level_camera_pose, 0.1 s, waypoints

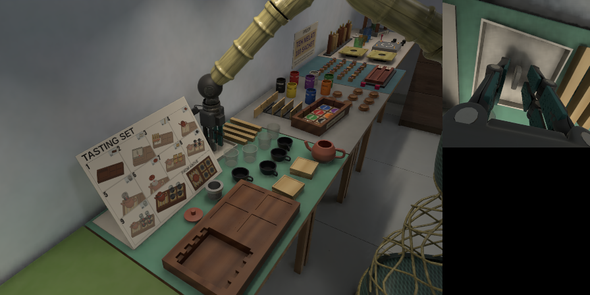R -57 678 1048, 0 100 1, 64 0 77, 31. Camera 1460, -2 56 83, 100 4 0
R486669512500600501564500577031

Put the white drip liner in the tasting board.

R486669512500600501565500576007
